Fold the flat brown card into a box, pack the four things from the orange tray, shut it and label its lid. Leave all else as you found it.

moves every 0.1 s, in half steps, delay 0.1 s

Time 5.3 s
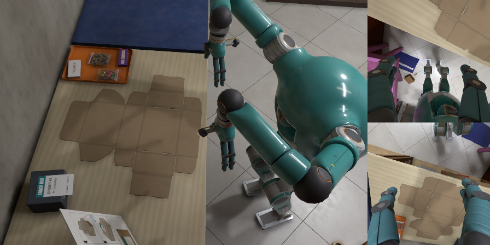C554 R539745491499600499529499404126t500425646i512574647m488574647e549707562 L540749405500600501471499596126t500575645i512426647m488426647e590703350

hold
R500496500 L500496500
R502486500e489502496 L500484500e491506498
R502472500e485498495 L502470500e487504497
R500460500e487488495 L500460500500500502500e489492498
R500450500e488480492 L500450500e492484502
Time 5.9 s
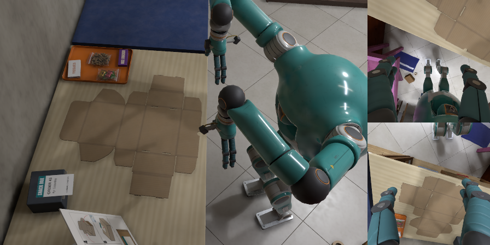C554 R540739491499600499529499404126t500425646i512574647m488574647e547706561 L540743406499600501471499596126t500575645i512426647m488426647e588703349

R502448500500500502500e490474492 L500446500e493478506
R502454500e494472493 L500452500498500500500e495474505
R500458500e497470497 L500458500e499470504
R500458500e499468496 L500458500e501468504
R500460500e502468498 L500460500e503468503
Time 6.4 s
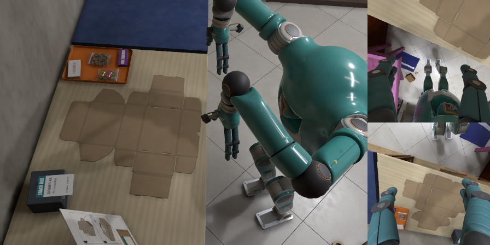C554 R540726491498600499529500404126t500425646i512574647m488574647e545698559 L540730406499600500471499596126t500575645i512426647m488426647e587695351

R502464500498500500500e502470498 L502462500e503470503
R502462500e502468498 L502460500500500502500e505468503
R500460500e503464497 L500458500e505464505
R500458500e503464497 L500458500e506464507
R500456500e505462495 L500458502e506462509
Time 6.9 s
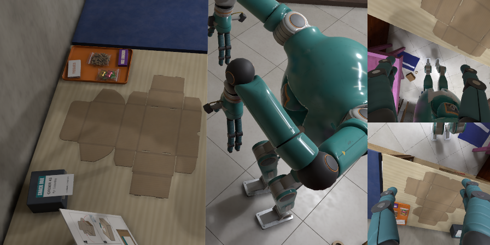C554 R540715491498600498529499404126t500425646i512574647m488574647e546689558 L540719406498600500471499596126t500575645i512426647m488426647e588686352

R500462500e505464497 L500462500e508462509
R500466500e507468496 L500466500e508466510
R498472498e510468498 L498472500500500498500e513466512
R498488498502500498500e505484495 L496488499e508480509
R496502499e496506493 L495504497502500498500e499502504
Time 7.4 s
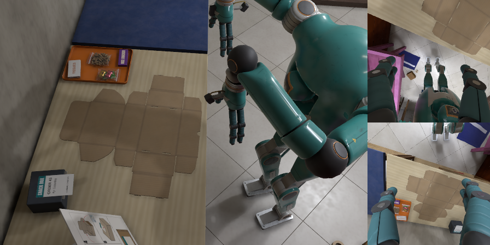C554 R540706491499600498529499404126t500425646i512574647m488574647e548680558 L540710406498600500471499596126t500575645i512426647m488426647e591676355

R496508499 L498512498
hold
hold
hold
L500496500 B501501499
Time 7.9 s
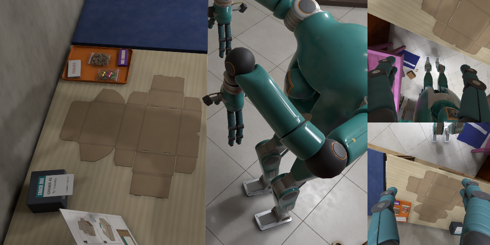C554 R539708491499600499529499404126t500425646i512574647m488574647e547682557 L540712406500600501471499596126t500575645i512426647m488426647e590678355

B506505491
B515512476
B525519460
B532525449
B535527446
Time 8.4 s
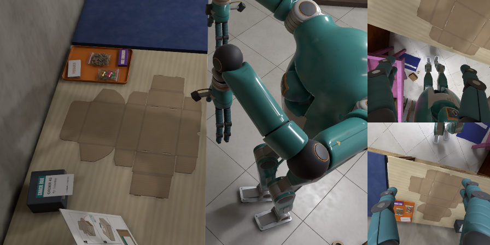C554 R536707492499600499518499402126t500425646i512574647m488574647e551682557 L527712408500600501481499598126t500575645i512426647m488426647e572678352

B533526449
B527521458
B517513472
B507505489
hold
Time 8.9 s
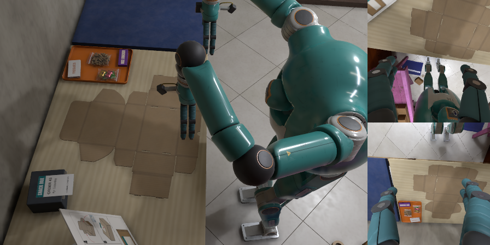C554 R530708494499600499505499400126t500425646i512574647m488574647e554682556 L510712411500600501494499600126t500575645i512426647m488426647e548678350

hold
hold
hold
hold
hold
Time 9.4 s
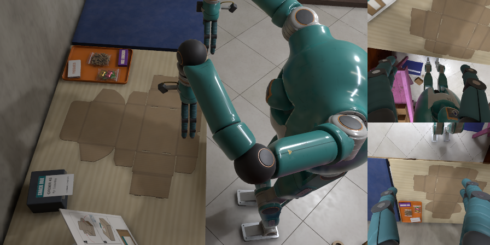C554 R531707494499600499505499400126t500425646i512574647m488574647e554682557 L511712411500600501494499600126t500575645i512426647m488426647e549678350

hold
R500500500 L500500500
R498502498
R491504498498502502500
R485506495497502507500
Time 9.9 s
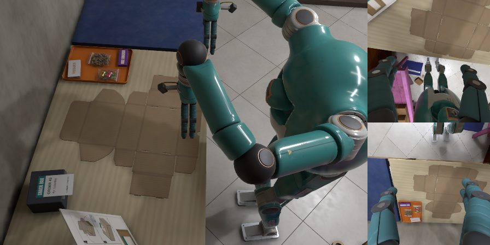C554 R530708494498600499505499400126t500425646i512574647m488574647e554683556 L511712411500600501494499600126t500575645i512426647m488426647e549678350

R476510495498502509500
R468514493496504511500e502498502
R459516490495504515500
R451516490494504520500
R443520490495504524500e501508504
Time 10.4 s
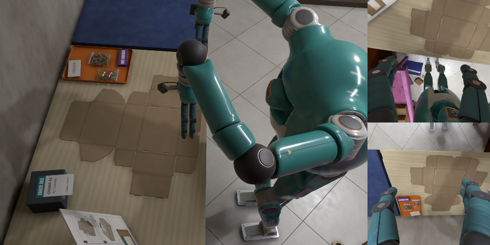C554 R520712491486599495502495400126t500425646i512574647m488574647e554684557 L511712411500600501494499600126t500575645i512426647m488426647e549678350

R435520492494504528500e505500505
R429518493494502530500e505500505
R423518496497500531500e504508507
R418514497498498537500e503508505
R414514500501494541500e503508505
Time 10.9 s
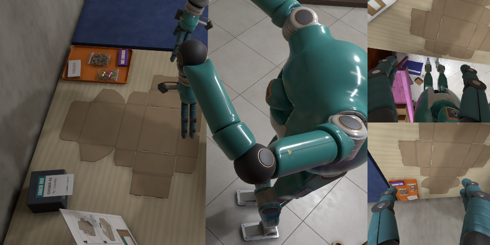C554 R499716489459591492502492400126t500425646i512574647m488574647e554685558 L511711411500600501494499600126t500575645i512426647m488426647e549678350

R414510500501492543500e504512507
R414506500503488544500e504512507
R416502500508484547500e503510505
R420496499511480549500e506510509
R429496495515474550500e506512509
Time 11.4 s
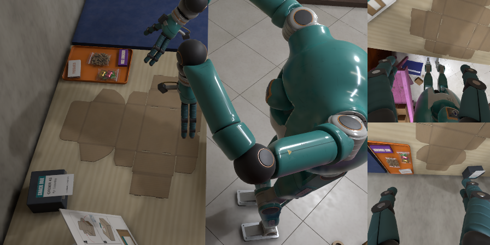C554 R475716489427567489516501401126t500425646i512574647m488574647e555688559 L511711411500600501494499600126t500575645i512426647m488426647e549678350

R439496491519470549500e506514509
R449494482523466548500e506512509
R462498477527462547500e506512509
R475500471531458547500e506512509
R487498466534454546500e508510510
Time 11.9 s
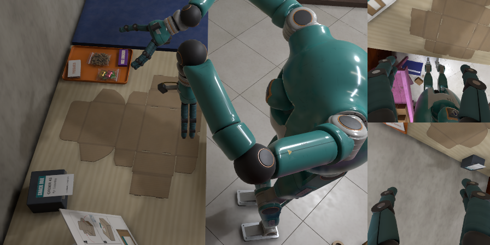C554 R462715484410535473539535415126t500425646i512574647m488574647e556691561 L511712411500600501494499600126t500575645i512426647m488426647e548678350

R495494466539454547500e508510509
R501494467541454548500e506510507
R507494468545454548500e506510507
R513500466549456547500e503506503
R521504465549456545500e503502503
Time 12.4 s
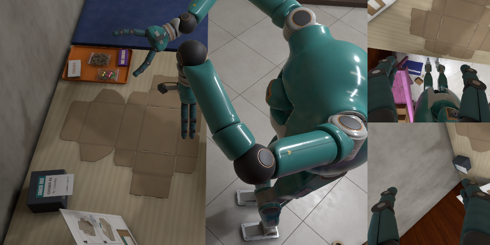C554 R463713474417513445541581458126t500425646i512574647m488574647e557693563 L511712411500600501494499600126t500575645i512426647m488426647e549678350

R531516463549454538500e503504503
R539526463548452533500e500502500
R545530464544450525500
R549546469545452517500
R549552479546456513500e495496495
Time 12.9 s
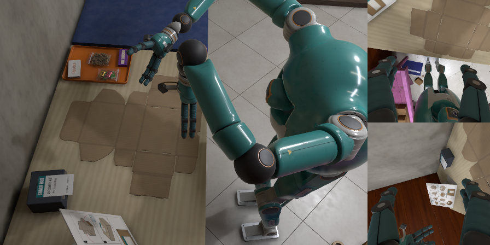C554 R475721464443523421521597513126t500425646i512574647m488574647e557693563 L511712411500600501494499600126t500575645i512426647m488426647e549678350

R543558493549462508500e497494497
R537564508550468506500e494492493
R527562523552472503500e494492493
R520564537551478501500e495496495
R510556545550484504500e497496497
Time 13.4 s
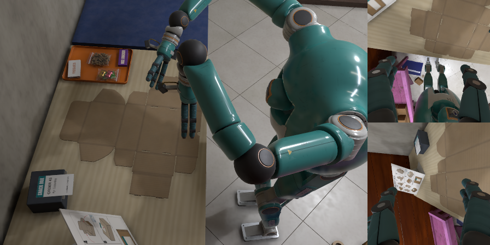C554 R484738467464557426506580559126t500425646i512574647m488574647e556691561 L511712411500600501494499600126t500575645i512426647m488426647e548678350

R503552553547488502500e497496497
R498544558546490502500e494494493
R495540560544494503500e494492493
R492528559540498504500e497494497
R491522555535500503500e497498497
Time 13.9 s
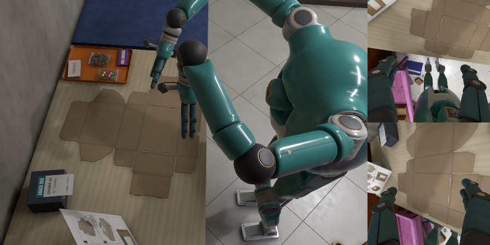C554 R483751483466582453499550587126t500425646i512574647m488574647e556690560 L511712411500600501494499600126t500575645i512426647m488426647e548678350

R491516551531502502500e497498497
R489510545527502502500e497496497
R490510539523502503500e497498497
R492504530519502502500e497498497
R494500522513502501500
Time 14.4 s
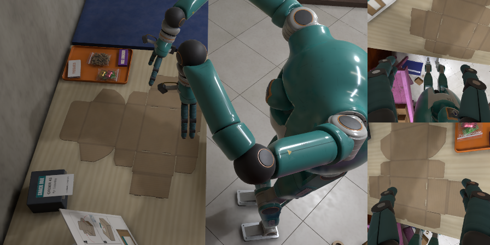C554 R481754495464590474500528596126t500425646i512574647m488574647e555689560 L511711411499600501494499600126t500575645i512426647m488426647e549678350

R497504513508502500500
R497500507
hold
hold
R498508498t500501500i500499500m500499500 L486518503503502503500t500498500i500502500m500502500e502498498
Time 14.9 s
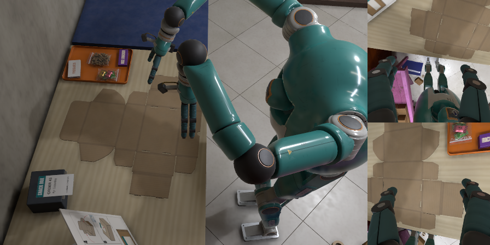C554 R480754497464590478501524597126t500425646i512574647m488574647e555689559 L511712411500600501494499600126t500575645i512426647m488426647e549678350

R493516497t500510500i500490500m500490500 L473538506505504505500t500490500i500510500m500510500e503502493
R491518498t500512500i500488500m500488500 L466546505506504507500t500488500i500512500m500512500e499512494
R490516500t500511499i500489499m500489499 L464546506506504507500t500489500i500511500m500511500
R490516500t500508499i500490499m500490499 L467546507506504507500t500497500i500499500m500499500
R492518500t500506500i500489500m500489500 L467546507506504507500t500498501i500502501m500502501
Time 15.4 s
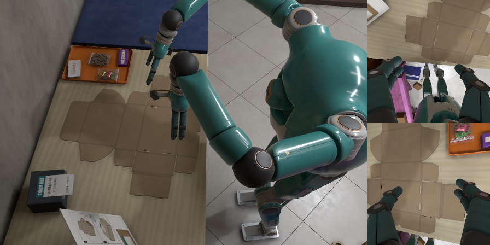C554 R478759496464590478501524597102t500439645i512558647m488558647e553692558 L502723413494600506498494600106t500562646i512438647m488438647e548682349

R491516498t500506500i500488500m500488500 L466544505506504509500t500501500i500504500m500504500
R489516498t500506500i500488500m500488500 L466544505506504509500t500499499i500503499m500503499
R491518498t500507500i500488500m500488500 L466544505506504507500t500497499i500503499m500503499
R492518500t500508500i500488500m500488500 L466546505506504507500t500495500i500501500m500501500
R490516500t500509500i500488500m500488500 L467546507506504507500t500499500i500501500m500501500
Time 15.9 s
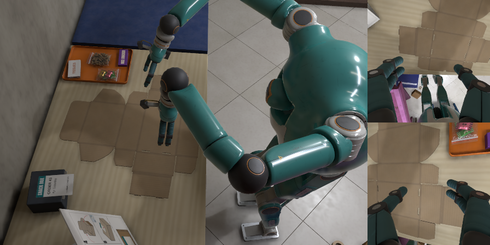C554 R476763496464590478501524597074t500449646i512541647m488541647e551694557 L493735414488599511502489599100t500559646i512442647m488442647e546690349

R489516498t500509500i500488500m500488500 L467544507506504507500t500498501i500504501m500504501
R492516500t500509500i500495500m500495500 L466544505506504507500t500493501i500507501m500507501
R492518500t500509500i500495500m500495500 L466544505506504509500t500500499i500499500m500499500
R494518499t500512500 L467546507506504509500t500502499
R494518499t500501500i500498500m500498500 L464546506506504507500
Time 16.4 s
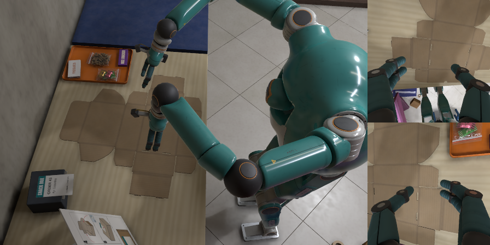C554 R473768496464590478501524597049t500464646i512530647m488530647e549697555 L484748416481597517507485599097t500557646i512444647m488444647e545697350

R494518499t500504499i500494499m500494499 L466544505506504507500t500502500
R494518499t500502500i500499500m500499500 L467544507506504509500
R494518499t500507499i500497499m500497499 L467544507506504509500
R494518499t500503500i500501500m500501500 L466546505506504507500
R494520499t500502500i500499500m500499500 L466546505506504507500
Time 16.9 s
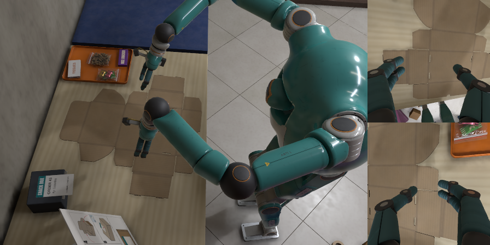C554 R471773496464590478501524597039t500470645i512526646m488526646e548700553 L474760418476594522512480597100t500559646i512442647m488442647e543705353

R494518501t500501501i500502501m500502501 L466546505506504507500
R494518501 L469546507506504507500
R496518499t500501500 L470548504504504507500
R496520499 L474550504504502507500
R494518499500500502500 L476552503503502505500
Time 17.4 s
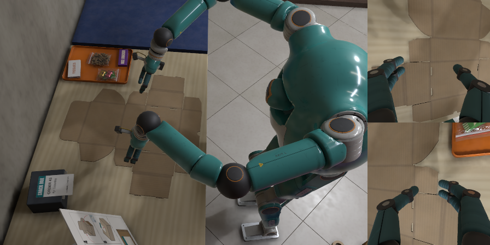C554 R470778496464590478501524597040t500471646i512528647m488528647e547703552 L466773419471592527517477596100t500559646i512442647m488442647e542714357

R494518499 L478552505503502505500
R494518499 L480550504503502503500
R496522501 L486540503
R498524500 L494530501502500502500
R500516500 L498516500
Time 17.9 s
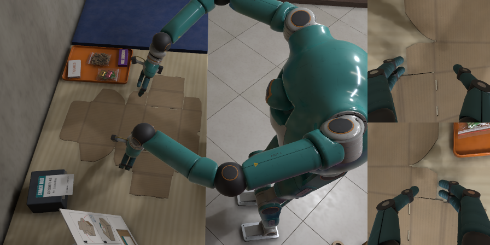C554 R468784496463590478501524597040t500471645i512528647m488528647e546706551 L462785420469590529519476595100t500559646i512442647m488442647e542721361

hold
hold
hold
R498504500
R498506500
R500506500
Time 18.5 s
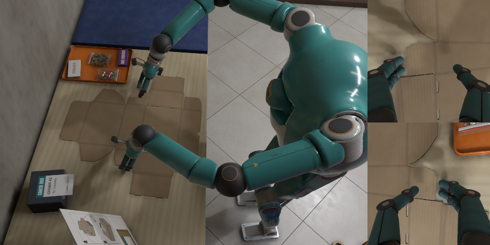C554 R468785496463590478501524597039t500471645i512528647m488527646e546706550 L462785420469590529519476595100t500559646i512442647m488442647e542721361

Rm500501500
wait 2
R508502490 L510500506
R518498478m500502501 L522498508
R532498469500494500500e500488502 L540498495500496500500
R543498464498490500500e503486505 L551498481500492500500
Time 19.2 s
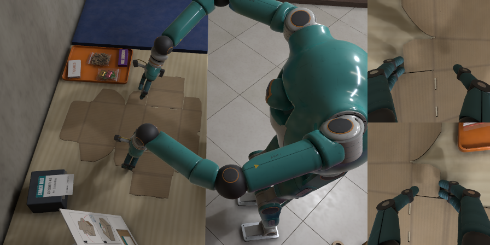C554 R472784492463590477499524597040t500471645i512528647m488528647e546705550 L467785420468590529518476595100t500559646i512442647m488442647e543720357

R549500463498488500500 L556498476500492500500
R548500465500488498500 L556498476500492500500
R535502472500492498500 L556500476500492500500
R521502483500496500500 L552500476500492500500
R510500492m500499500 L537500482500494500500
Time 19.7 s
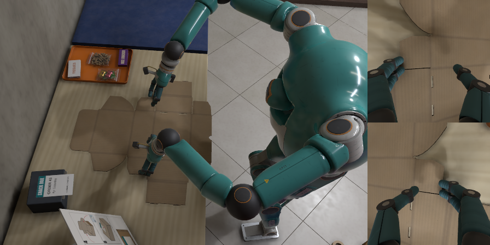C554 R482784484465590474491524597040t500471645i512528647m488529647e546704552 L482784414466590526511476596100t500559646i512442647m488442647e550719342

R502500500 L522500489
R496498509 L508496488
R489490515498502498500 L494490491498500500500
R462472512494516491500 L470476523491498508500e476482532
R432458508490532482500 L446466561482496520500
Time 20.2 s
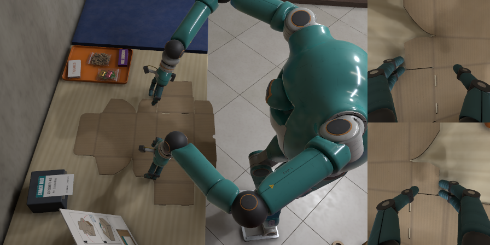C554 R479782486467591474496526596040t500471645i512528647m488528647e546703551 L482782413463590524510479597100t500559646i512442647m488442647e550717342

R412472499487546476500 L429482589475494528500
R406496492486552472500 L425508600472494531500
R418504489486546474500 L438526583477494525500
R431500492490538482500 L453532557484496520500
R440500495491536486500 L460538543487498515500
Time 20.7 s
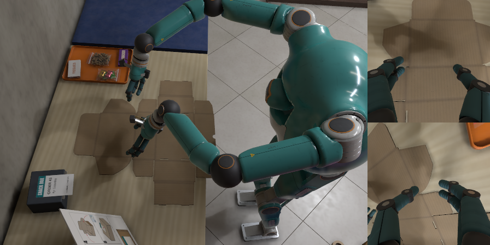C554 R458779484478594473541534585040t500471645i512528647m488528647e536708532 L464783434443582503508501600100t500559646i512442647m488442647e539719371

R452506494493528487500 L467538536488498513500
R473520498496516493500 L479534519
R492530502 L491526504
R498530502
R498526500 L499520496m500501500
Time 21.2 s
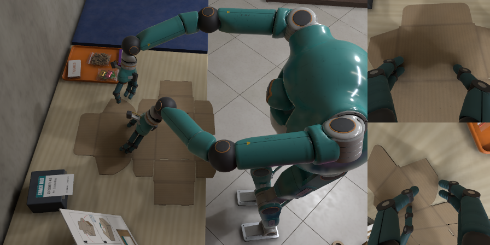C554 R452784483481594472554534577040t500471645i512528647m488528647e533714519 L459788439438578499507506600100t500559645i512442647m488441647e539723381

hold
R497504503
hold
Lm500502501
hold
Lm500503501
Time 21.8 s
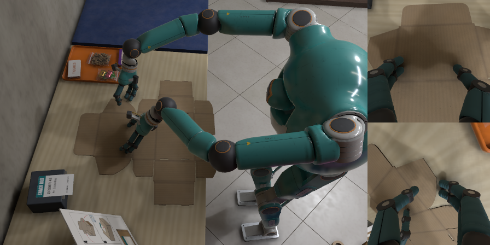C554 R452786483481594472554534577040t500471645i512528647m488528647e533715519 L459788439438578500507506600101t500559645i512442647m488441646e539723381

R494500501
R492500502
R494500499
Lm500504501
hold
hold
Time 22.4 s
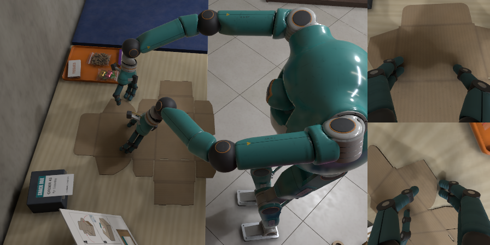C554 R451785484480594472554534577040t500471645i512528647m488528647e533715518 L459788439438578500507506600101t500559645i512442647m488441646e539723381

R498504500 L499524496
R498508500 L499528496500500498500
R496508501 Lt500500501m500505502
Lm500505502
Lm500506502
Ri500501500
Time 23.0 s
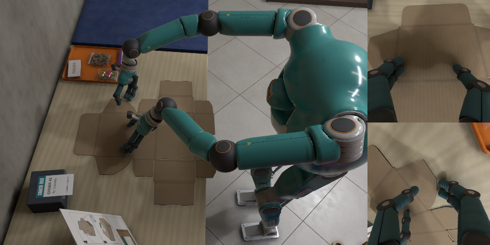C554 R451786484481594473554534577039t500471645i512527647m488527646e533716518 L459788439437578500507506600100t500559646i512442647m488441646e539723381

hold
R489504498m500502500
R481500498 Lm500507501
R478500492
R480500484 Lt500501500
R487500486 Lm500507502
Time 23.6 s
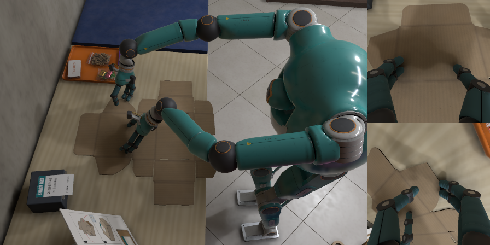C554 R448786482481594473554533577041t500471645i512529647m488530646e532717509 L459788439437578500507506600101t500559646i512442647m488441646e539723381

Lm500507502
Ri500497500m500497500
Lm500508502
R493504495i500496499m500496500
R492504493
R492504491i500495499m500495500
